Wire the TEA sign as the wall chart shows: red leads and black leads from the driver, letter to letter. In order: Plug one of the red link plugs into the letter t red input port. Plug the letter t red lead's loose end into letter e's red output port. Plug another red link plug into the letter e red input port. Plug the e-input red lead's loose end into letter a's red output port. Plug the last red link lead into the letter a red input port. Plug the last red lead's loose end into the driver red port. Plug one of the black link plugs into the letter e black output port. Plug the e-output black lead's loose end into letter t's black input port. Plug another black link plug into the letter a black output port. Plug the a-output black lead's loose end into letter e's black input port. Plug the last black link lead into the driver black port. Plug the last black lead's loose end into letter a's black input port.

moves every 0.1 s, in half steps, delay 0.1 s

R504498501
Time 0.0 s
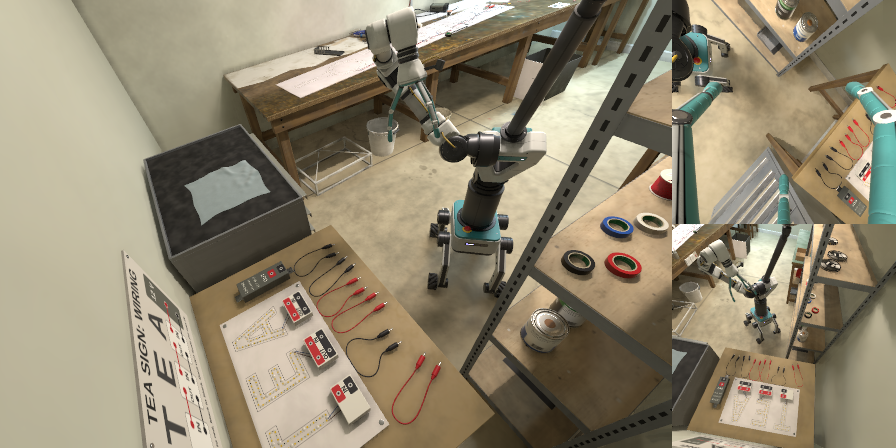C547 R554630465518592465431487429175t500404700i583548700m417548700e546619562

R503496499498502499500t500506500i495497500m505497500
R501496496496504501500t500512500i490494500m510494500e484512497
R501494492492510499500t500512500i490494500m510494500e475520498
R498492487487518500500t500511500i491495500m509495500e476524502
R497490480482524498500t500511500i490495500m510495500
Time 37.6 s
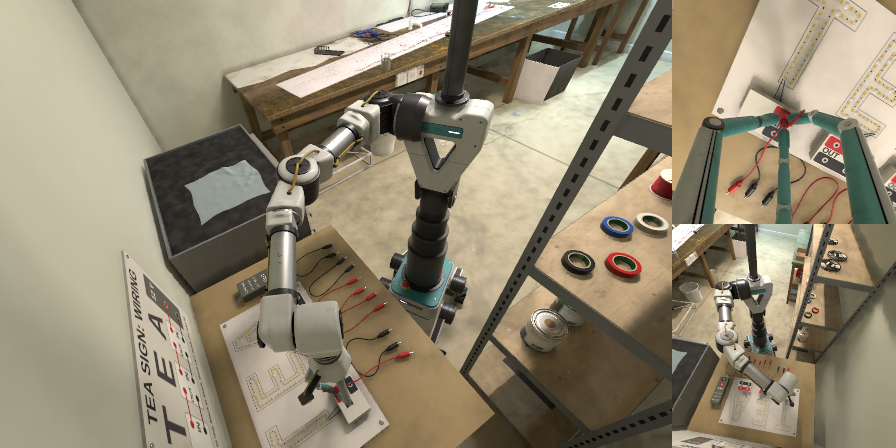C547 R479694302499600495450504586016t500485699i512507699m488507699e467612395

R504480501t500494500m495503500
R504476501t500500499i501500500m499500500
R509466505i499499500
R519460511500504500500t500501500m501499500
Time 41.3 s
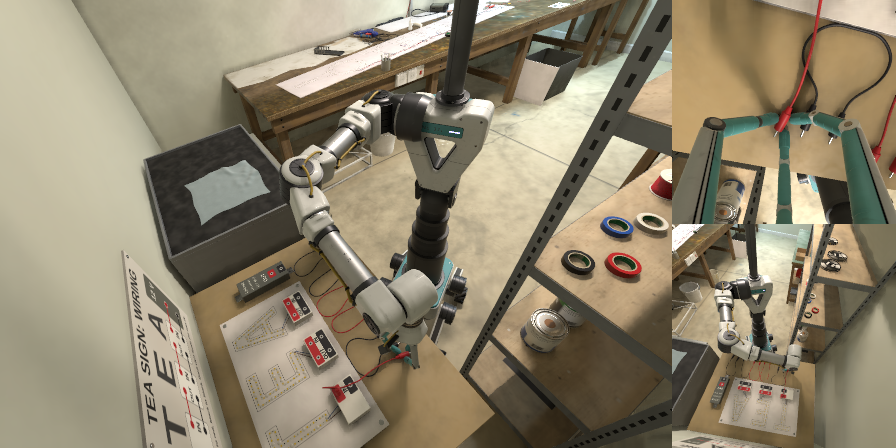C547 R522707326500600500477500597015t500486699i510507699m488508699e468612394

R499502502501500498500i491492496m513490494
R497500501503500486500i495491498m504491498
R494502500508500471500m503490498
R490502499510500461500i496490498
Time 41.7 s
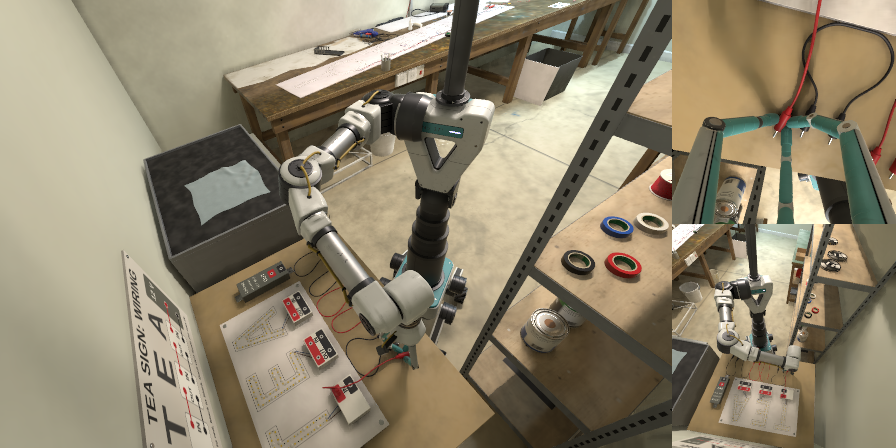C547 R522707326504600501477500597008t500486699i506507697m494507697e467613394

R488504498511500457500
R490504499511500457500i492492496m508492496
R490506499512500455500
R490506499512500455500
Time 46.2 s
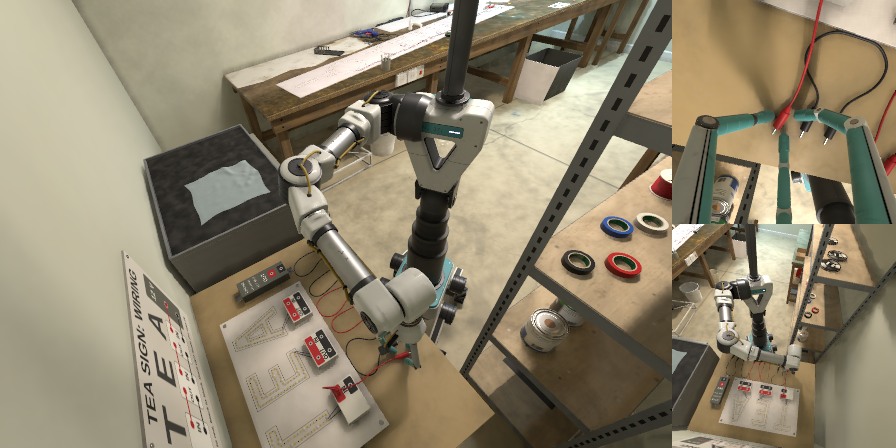C547 R521706326500600500472500596030t500478700i519511700m482511699e468613394

hold
Rt500503500i498499500m502499500
Rt500505500i496498500m504498500
Rt500505500
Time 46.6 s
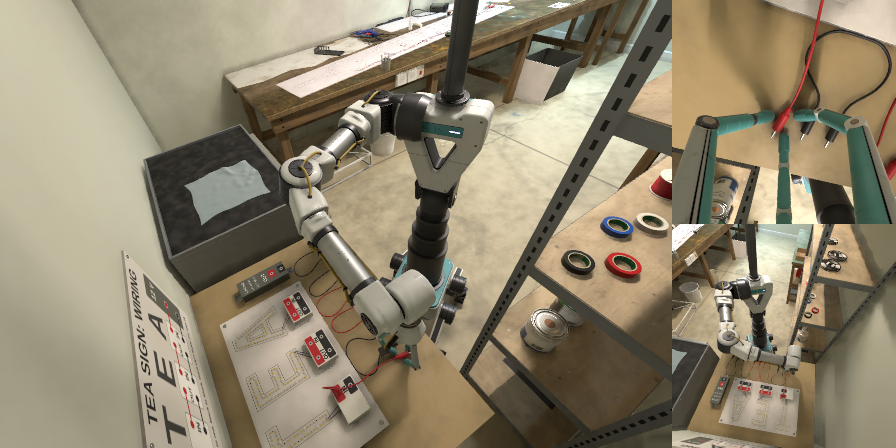C547 R521707326500600500472500596029t500479699i519511699m482510699e468613394

Rt500505500i496498500m504498500
Rt500505500i496498500m504498500
Rt500505500i496498500m504498500
Rt500500499i500500501m500499500
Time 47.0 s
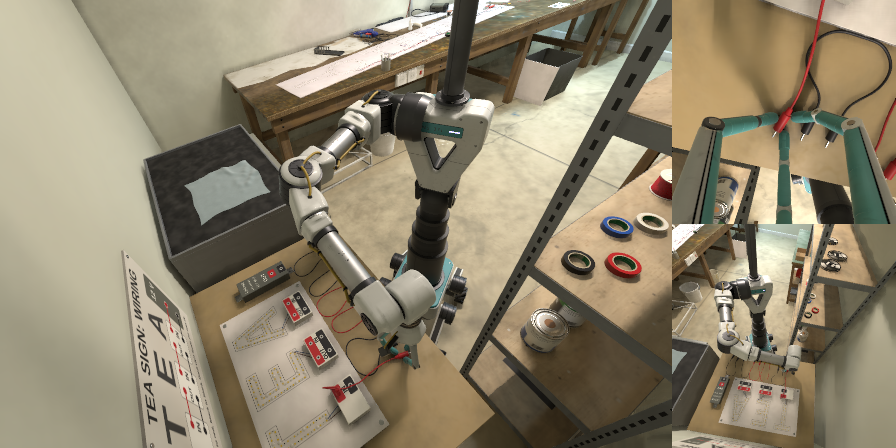C547 R521707326500600500472500596020t500485700i515509699m486509699e468613394

Rt500505498i495497498m505496498
Rt500510497i489493496m510493496
Rt500514496i485491494m514491494
R504502501501500498500i489491495m511491495
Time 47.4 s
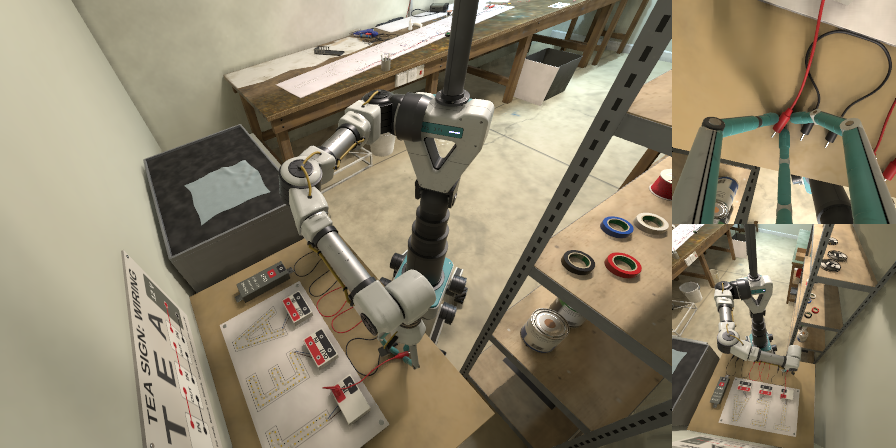C547 R521707326500600500472500596015t500486699i512508699m490507699e468613394

R499502502505500487500t500513496i491492496m510491496
R496502501510500472500
R492504499513500462500
R490504499514500456500
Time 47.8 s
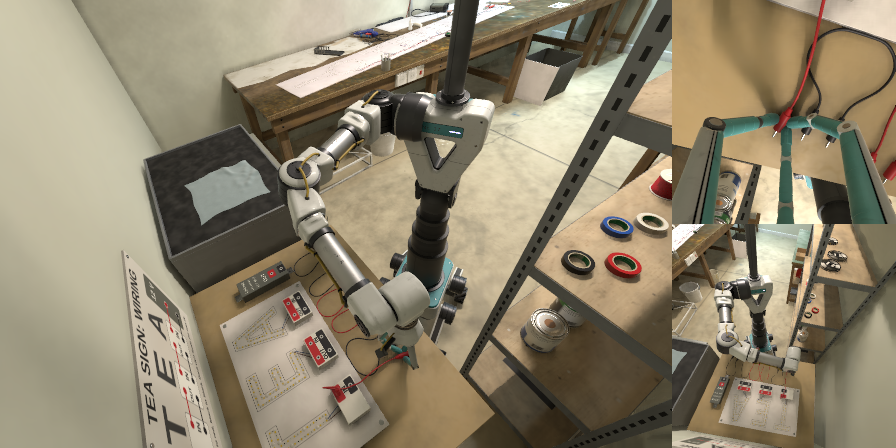C547 R521707326507600502472500596008t500486699i506507697m495507697e466616395

R490506499514500456500
R490506499514500456500
R490508499514500456500
R490510499514500456500
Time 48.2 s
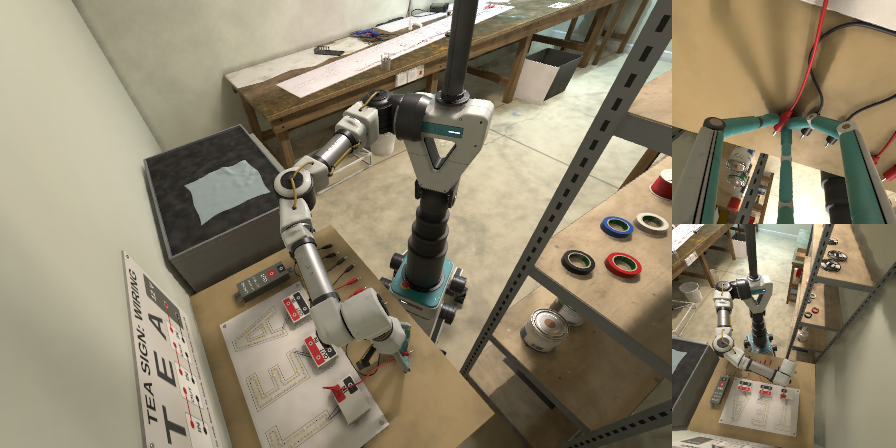C547 R521707326532594510472500596008t500487699i505507697m495507697e462625399

R492510499514500456500
R494510500512500460500
R496508499508500471500
Ri495491498
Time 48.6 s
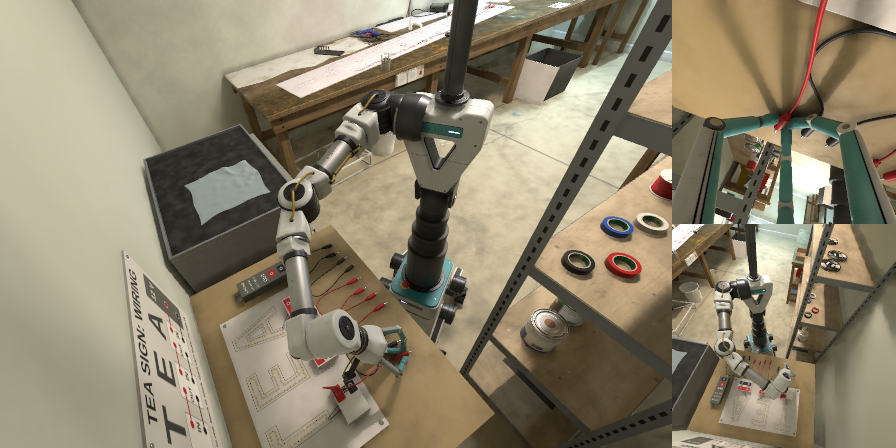C547 R521707325555582516471500596007t500487699i504507696m495507697e463636401

hold
hold
R503504503
Rt500515495i494489496m512490494
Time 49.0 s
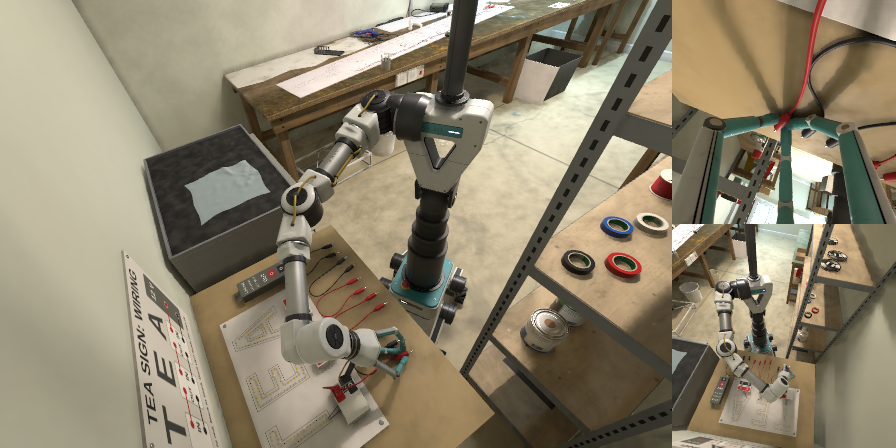C547 R521707325561578517472501596007t500486699i504507697m494507698e464638401

R503500503502500501500t500517494i493488495m514489493
R504498501i492488495
R504490501498500506500
R501482503495500513500
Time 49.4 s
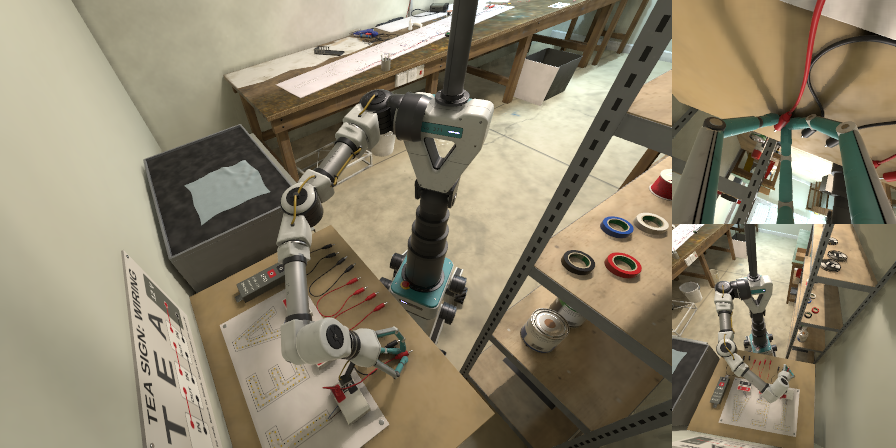C547 R521707325561578518472500596007t500487699i504507696m495506697e464638400

R496468505488498528500
R488456509481496540500
R474452512475496553500e460400516
R462454518471494562500
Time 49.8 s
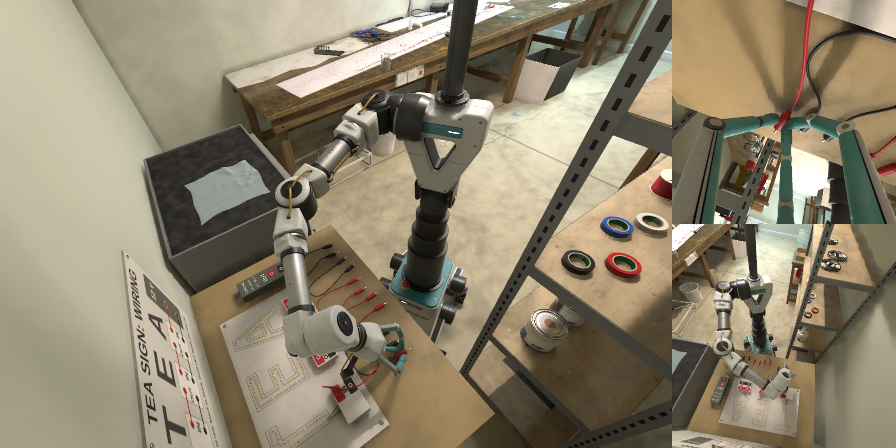C547 R519703326549586514470502596007t500487699i505507697m496506697e460631402

R448460520469494570500
R439466523467494573500
R434472523467494575500
R432476524467494575500
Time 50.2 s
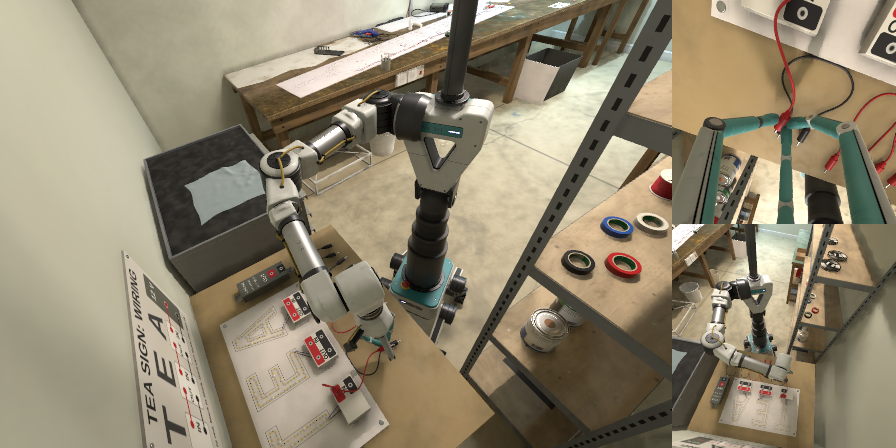C547 R508698328511599498466506594007t500487699i505507697m496506697e455611405

R434478525467494575500i491487495m511489494
R432480523467494575500
R433482521467494575500
R431486514468494571500
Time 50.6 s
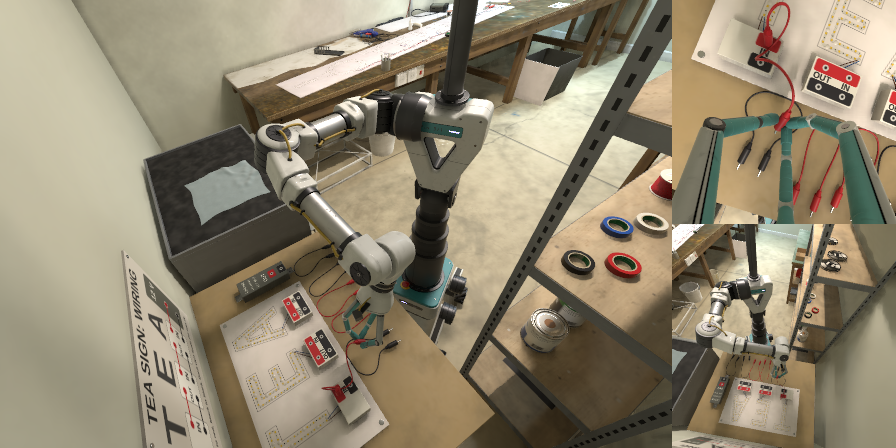C547 R493694331467592478459508591007t500486699i505506697m496506697e457595405

R433492504470496566500
R433498491473496558500
R435502479478496550500
R440508472481498542500
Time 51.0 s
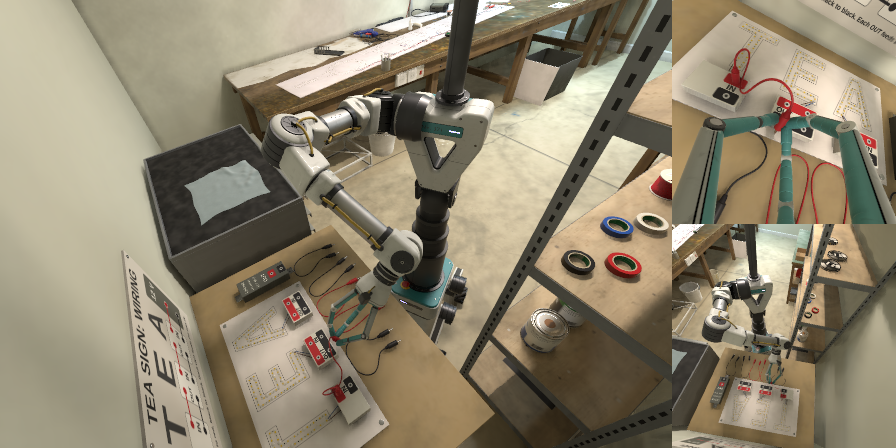C547 R478691331436566461454506588007t500486699i505506697m496506697e466589400

R450512474487498531500
R465514479489498524500
R479512486
R491508495497500508500
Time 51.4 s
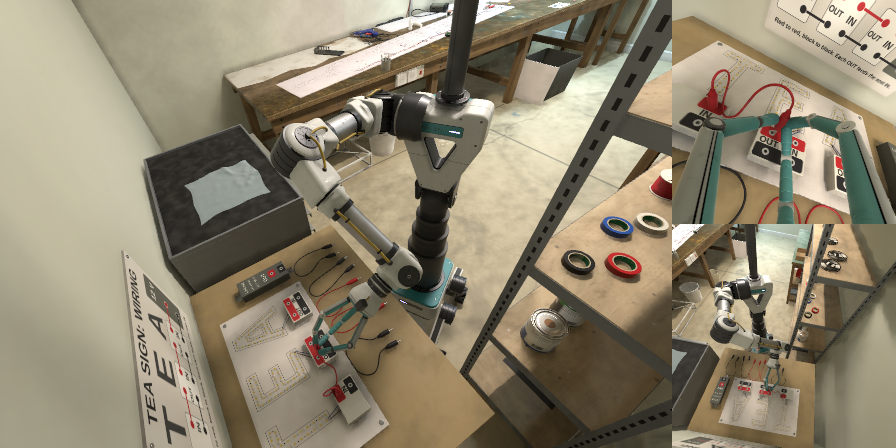C547 R468691326425548455451504587007t500486699i505506697m496506697e471593395

hold
hold
hold
R504502501498500499500m510488494
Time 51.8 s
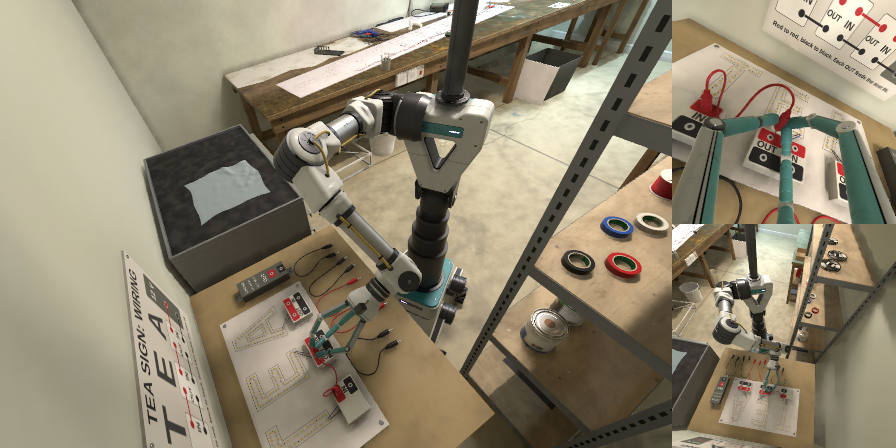C547 R466692325423545455451504587007t500486699i505506697m496506697e472595394

R506504500
R506506500496502499500
R506506500
R504508501497502501500
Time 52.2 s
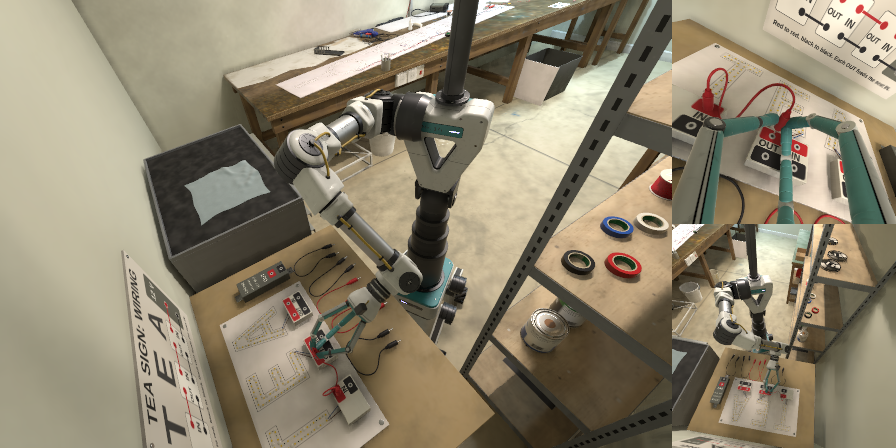C547 R466693325423545454451505587007t500486699i505506697m496506697e472595394

R504512501
R502514501
R502514501e504512495
R502510501e503504497
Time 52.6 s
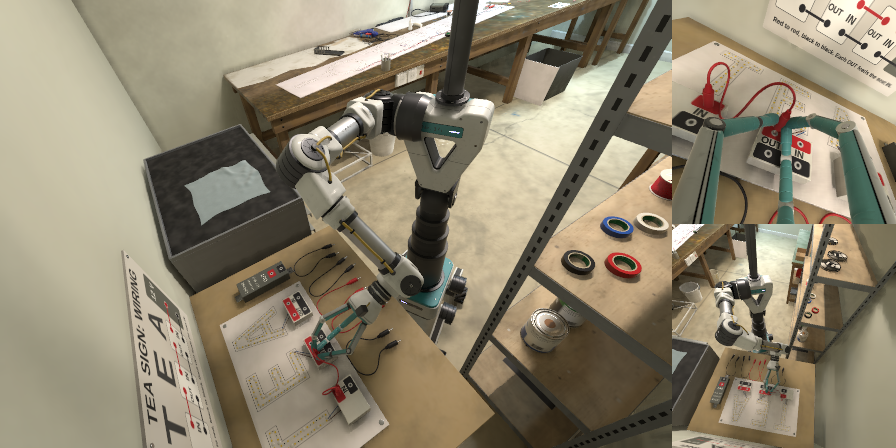C547 R467696325423544455452506587007t500486699i505506697m496506697e473598393

hold
hold
hold
hold
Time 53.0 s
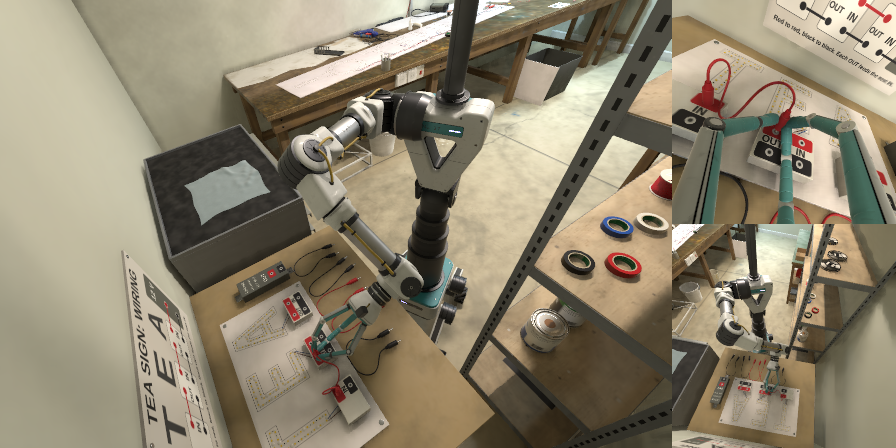C547 R466697325423544454452506587007t500486699i505506697m496506697e473598392

R501500503506500489500
R501498503511498481500
R501500503513498475500i490487494m508487495
R501502503513498475500
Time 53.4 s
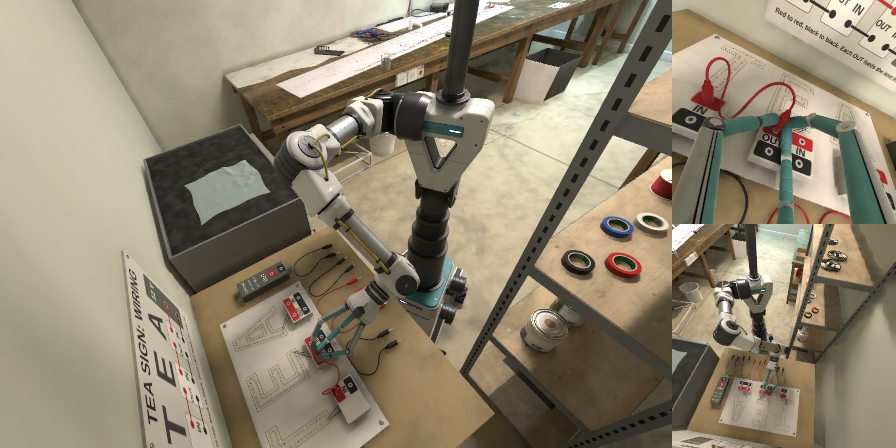C547 R466697325426550456452506587006t500486699i505506697m496506697e471597394

R502508501510498483500m511489493
R502508501
hold
Rt500514495i491491496m507492496
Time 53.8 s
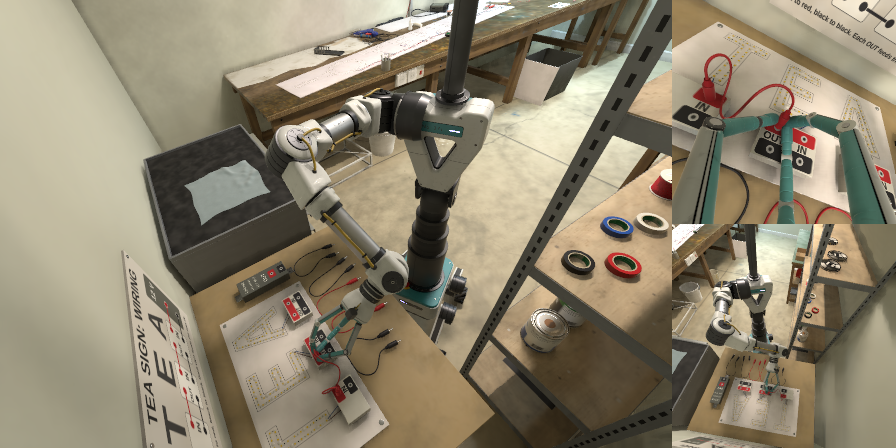C547 R467698325431559458452506587007t500486699i507506697m498506696e466595398

R503504503t500505499i496497499m502497500
R503500503t500499500i499500500m499500501
R501494503t500499500i500501500m498501501
R502486501503500497500t500498500i500500499m497501500
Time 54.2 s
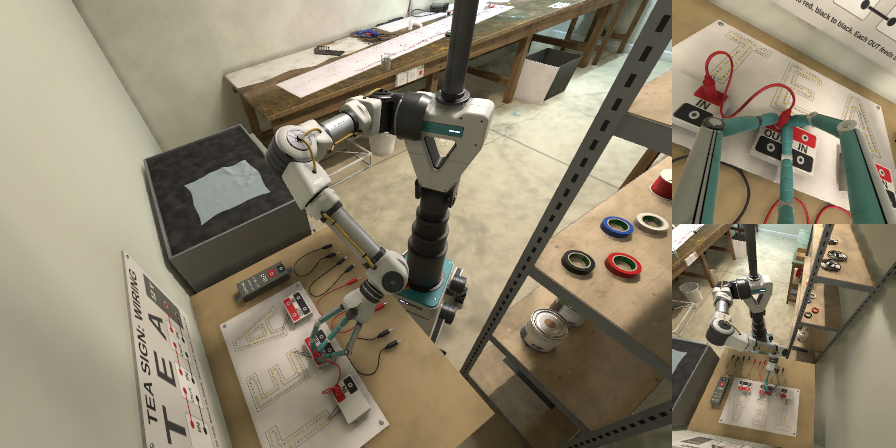C547 R467699325432559458452506587009t500484699i508507698m497507697e466595398

R500482500508500490500t500498500i501501500m497501500
R497480497514498478500t500495500i505502500m493503500
R494478494524498462500i508503501m491503501
R489476490531496449500t500498500i507502502m491502502
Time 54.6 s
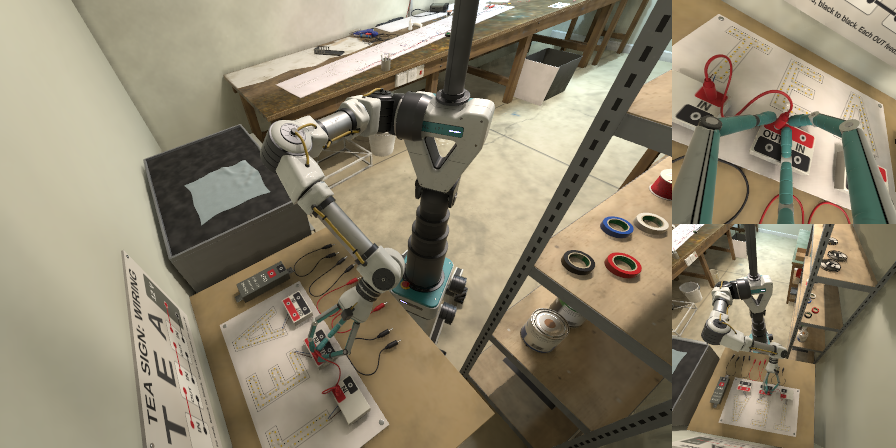C547 R467697325437567461452505587018t500480699i511509698m491509697e463593401

R488474487535496443500i505501502m494501502
R488474485537494439500m496500501
R488474485537494437500
R486476485536492436500
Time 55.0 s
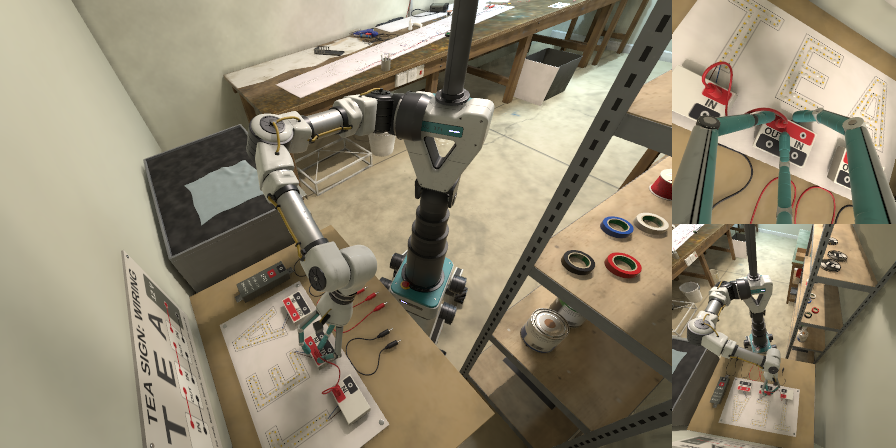C547 R466695324465591478451503587027t500479699i517510700m483510699e452593411

R490480488530494445500
R493486491522494457500t500503500i497498500m502499500
R499490496513496475500t500508500i493495500m507496500
Rt500501500i498499500m501499500
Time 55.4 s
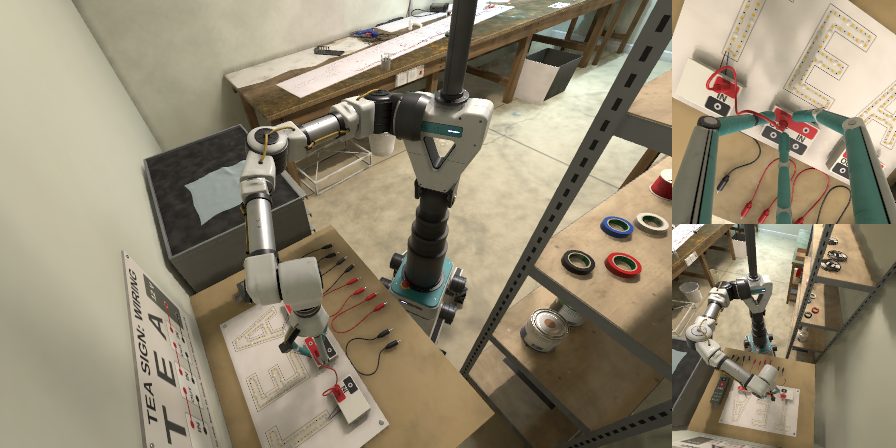C547 R466692323496600493449503586024t500481699i516509700m484510699e448601413

Rt500506498i492496497m507496498
Rt500502500i498499500m501499500
R502498501t500504501i497498501m503498501
Rt500502501i499499501m502499501
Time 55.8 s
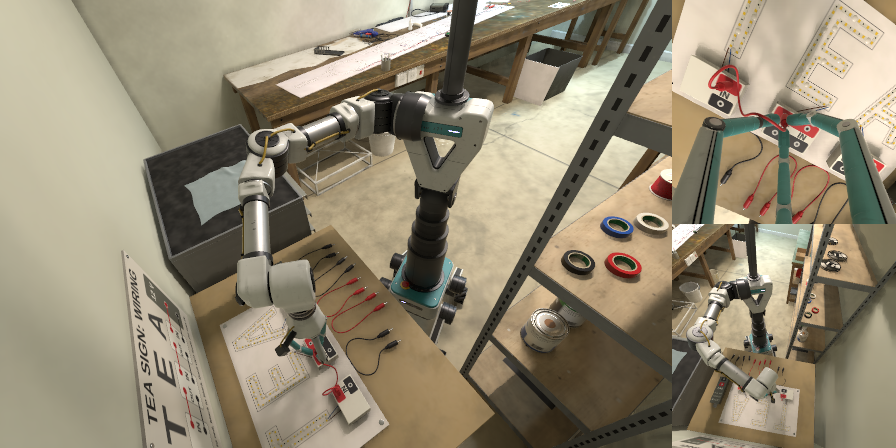C547 R466692323498600495449504586011t500487699i509506699m489506699e448603413

Rt500504500i498499500m504498500
Rt500506498i492496497m507496497
Rt500512496i485491494m514492494
Rt500515493i478488490m521488490
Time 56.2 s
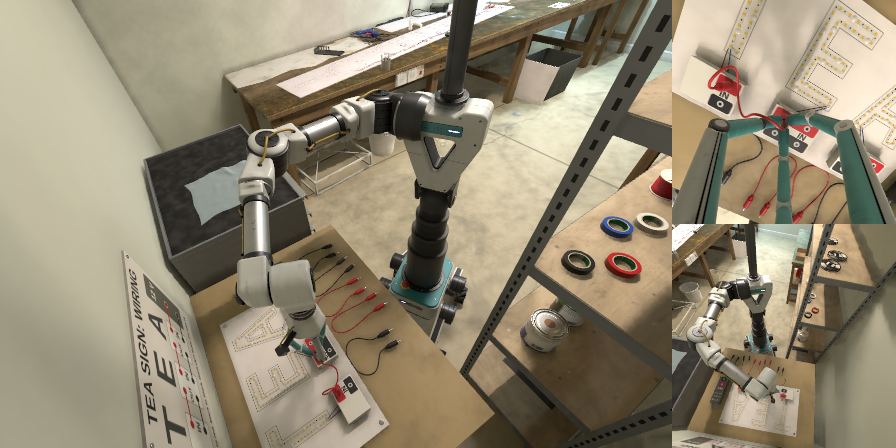C547 R466692323498600495449504586005t500492699i507504699m491504699e448603413

Rt500514494m520489491
Rt500513495i481490491
Ri480489491
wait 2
R504502501
R504506501
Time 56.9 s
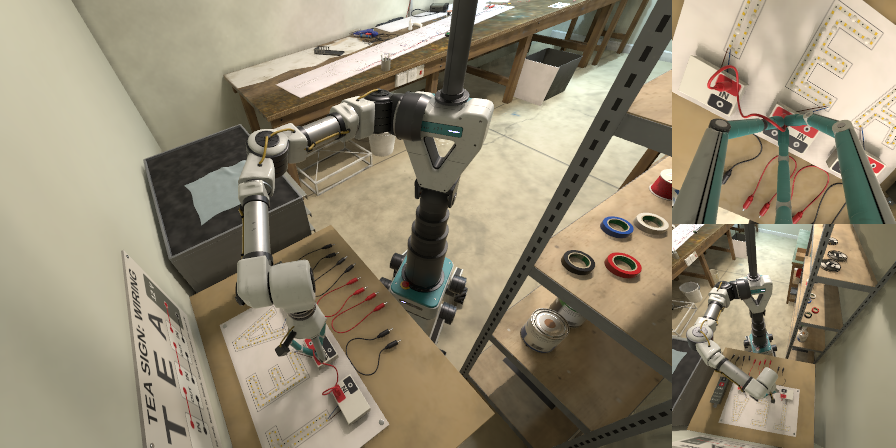C547 R466692323498600495449503586002t500494698i506503699m492504699e448603413

R503514503
R503520503
R503526503
R501530503t500514495i479489490m521488491
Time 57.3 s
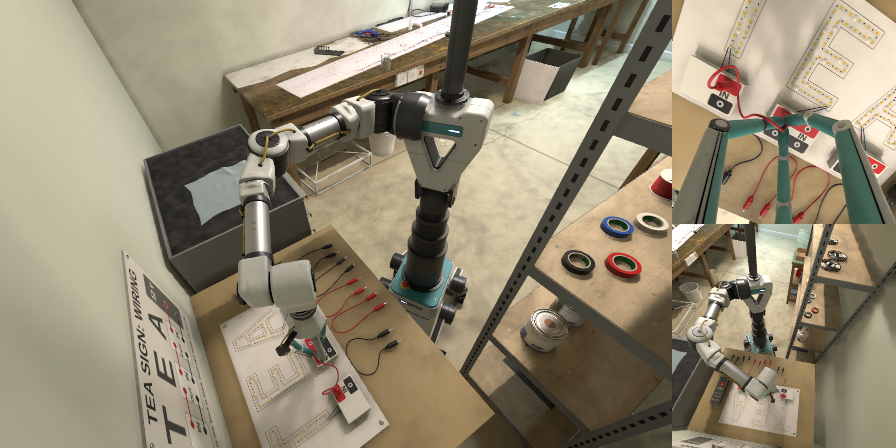C547 R466693323498600494449504586002t500494698i506502699m492504698e448603413

Rt500515494i478489489m522488490
R502520501
Rt500516494i477488489m523487490
Rt500518493i474486487m525486488
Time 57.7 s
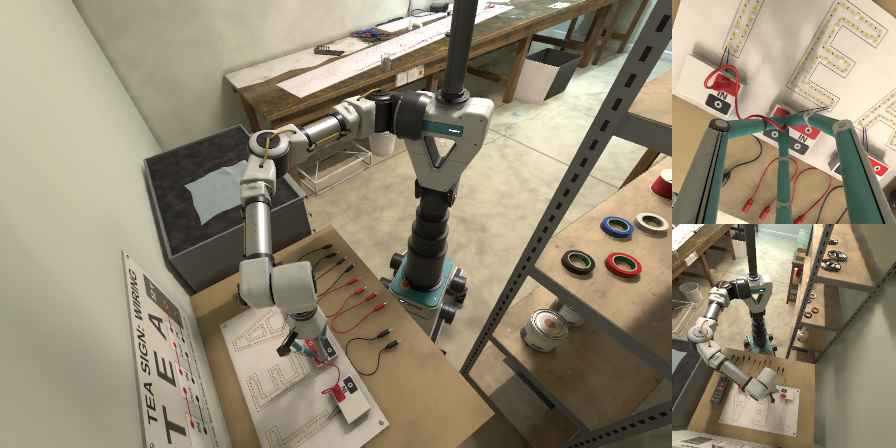C547 R466694324498600494449504586002t500494698i507503698m492504698e448604413

Rt500520491i471484485m528484486
R501518503
R504510501t500513495i479489490m521488491
R504500501500500500500t500501500i493497497m507496498
R504498501t500488502i508506501m493504501
R504496501t500492502i505504501m496502501
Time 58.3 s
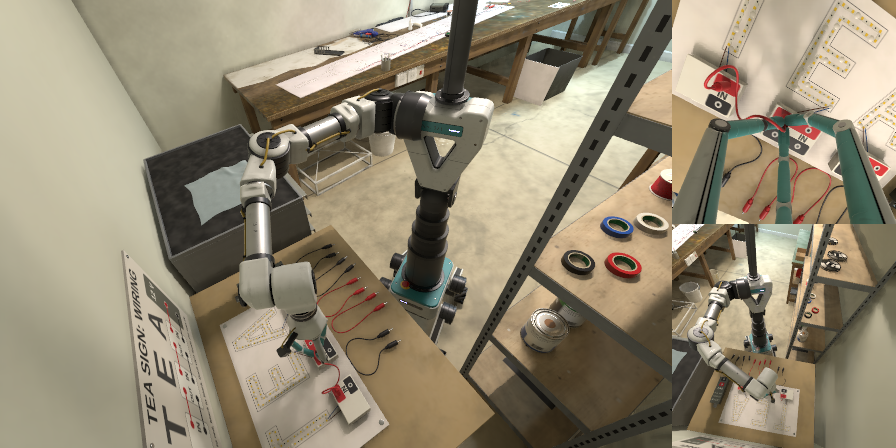C547 R466694324498600495449504586002t500494697i507503698m492505698e448604413

R504492501t500487502i511507502m491506502
R504486501t500492501i508505501m492505501
R503480503t500494500m494503500
R505476504t500500499i500500499m499500500
